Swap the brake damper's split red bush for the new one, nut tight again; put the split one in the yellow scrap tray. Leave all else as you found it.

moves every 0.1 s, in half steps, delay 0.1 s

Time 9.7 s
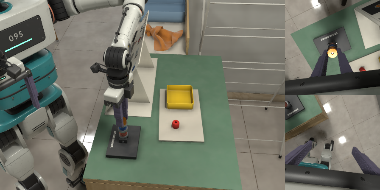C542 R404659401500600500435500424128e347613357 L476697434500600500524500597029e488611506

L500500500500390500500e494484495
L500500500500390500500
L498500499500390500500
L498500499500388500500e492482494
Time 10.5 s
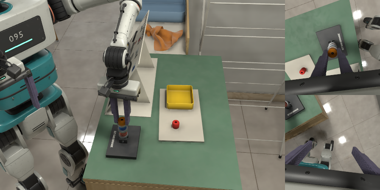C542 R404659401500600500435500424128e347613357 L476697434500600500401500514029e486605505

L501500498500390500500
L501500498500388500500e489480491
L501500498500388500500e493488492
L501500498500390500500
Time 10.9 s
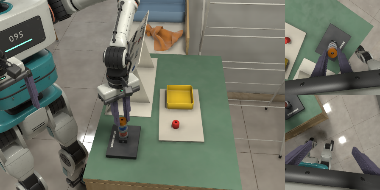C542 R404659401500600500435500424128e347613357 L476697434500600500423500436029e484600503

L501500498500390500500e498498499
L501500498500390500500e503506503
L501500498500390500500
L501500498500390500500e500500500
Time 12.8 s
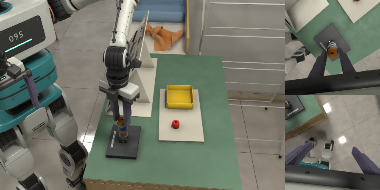C542 R404659401500600500435500424128e347613357 L476696434500600500578500438037e482598502

L500500500500604500500
L499500502500608500500
L500500500500610500500e509518505
L502500501500610500500
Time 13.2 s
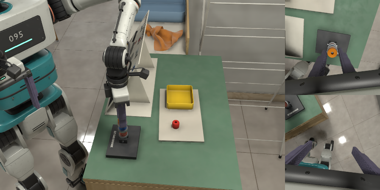C542 R404659401500600500435500424128e347613357 L476696434500600500511500401037e485602504

L500500500500610500500
L500502500500610500500e506516502
L500500500500610500500
L500500500500610500500
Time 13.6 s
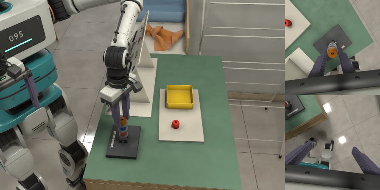C542 R404659401500600500435500424128e347613357 L476697434500600500434500425037e486606505

L500500500501612498500e504514501
L500500500501612498500
L498500499500610500500e503510503
L500502500500610500500
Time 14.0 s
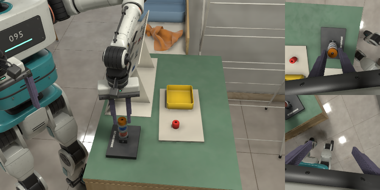C542 R404659401500600500435500424128e347613357 L476696434500600500400500499037e488610505

L502500501500610500500e503510503
L500500500500610500500
L500500500500610500500e503510503
L500500500500610500500
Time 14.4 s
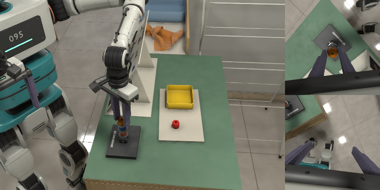C542 R404659401500600500435500424128e347613357 L476697434500600500432500574037e488612506

L500500500500610500500e502506501
L500500500500610500500
L501500498500610500500
L500500500500610500500e503512503
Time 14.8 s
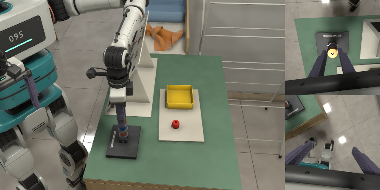C542 R404659401500600500435500424128e347613357 L476696434500600500509500600037e489614506

L500500500500610500500
L500500500500610500500e502506501
L500500500500608500487
L500500500499600502500
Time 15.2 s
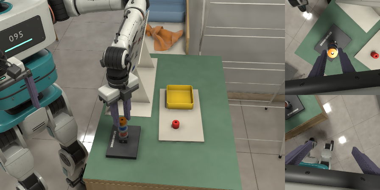C542 R404659401500600500435500424128e347613357 L476696434500600500580500560037e489617507

L500502500499584502500e502506504
L500500500500548500500
L500498500500516500500
hold
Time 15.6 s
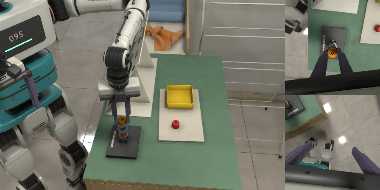C542 R404659401500600500435500424128e347613357 L476697434500600500599500514029e490618507

hold
L500500500500500500493
L500500500500500500504
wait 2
L500498500500464500500
L500498500500428500500
L500498500501406498500e497486497
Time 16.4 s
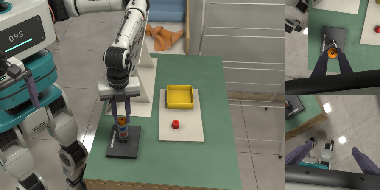C542 R404659401500600500435500424128e347613357 L476697434499600500597501525029e490618507

L500498500501396498500
L500498500500390500500
L500498500500390500500e497488497
L500498500500390500500
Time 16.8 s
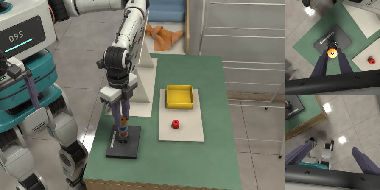C542 R404659401500600500435500424128e347613357 L476697434500600500553500585029e489617507

L500498500500390500500
L500498500500390500500e497488497
L500498500500390500500
L500498500500388500500e497488495
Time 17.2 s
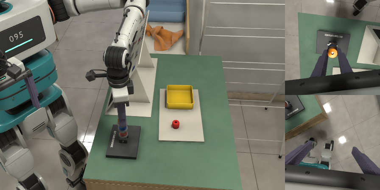C542 R404659401500600500435500424128e347613357 L476697434500600500473500596029e489614507

L500498500500388500500
L500498500500390500500e495484493
L500498500500390500500
L500498500500390500500
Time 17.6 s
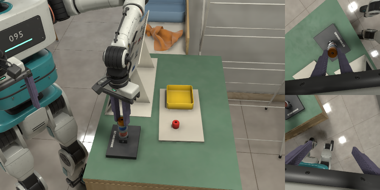C542 R404659401500600500435500424128e347613357 L476696434500600500410500544029e488611506

L501498498500390500500e494484495
L501498498500390500500
L501498498500390500500
L501498498500390500500e494484495
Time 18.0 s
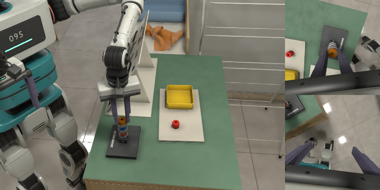C542 R404659401500600500435500424128e347613357 L476696434500600500407500463029e487609505

L501498498500388500500
L501498498500388500500e492482494
L501498498500390500500
L501498498500390500500e491478495
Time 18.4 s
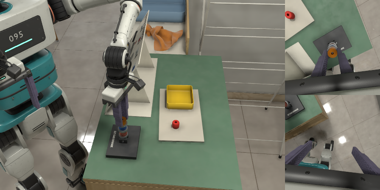C542 R404659401500600500435500424128e347613357 L476696434500600500465500406029e486605504

L501498498500390500500
L500498500500390500500
L500498500500390500515e488478493
L500498500500400500508
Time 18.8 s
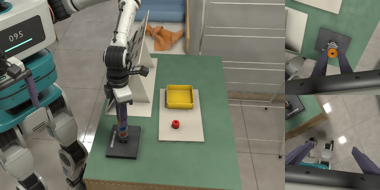C542 R404659401500600500435500424128e347613357 L476696434500600500546500411029e484602503

L500498500500416500500
L500500500500450500500
hold
L500500500
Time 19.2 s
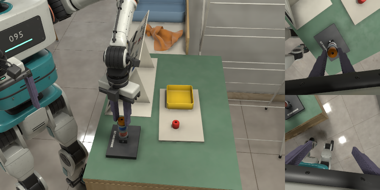C542 R404659401500600500435500424128e347613357 L476696434500600500588500453044e482598502

hold
hold
hold
L500500500500536500500e502502501
L500500500500572500500
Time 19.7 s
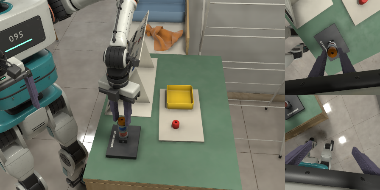C542 R404659401500600500435500424128e347613357 L476696434500600500587500450037e482598502

L500500500500594500500
L502500501500604500500e509518505
L500500500500608500500
L500500500500610500500
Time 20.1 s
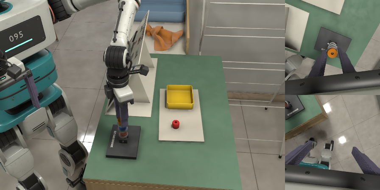C542 R404659401500600500435500424128e347613357 L476696434500600500532500405037e484601503

L500500500500610500500e508516506
L500500500500610500500
L500500500500612500500
L500502500500610500500e506514502
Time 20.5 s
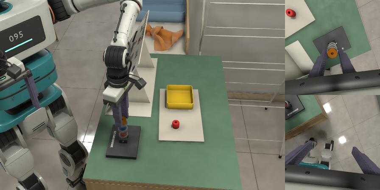C542 R404659401500600500435500424128e347613357 L476696434500600500451500413037e486605505

L500500500500610500500
L500500500500610500500
L500502500500610500500e503512503
L500500500500610500500
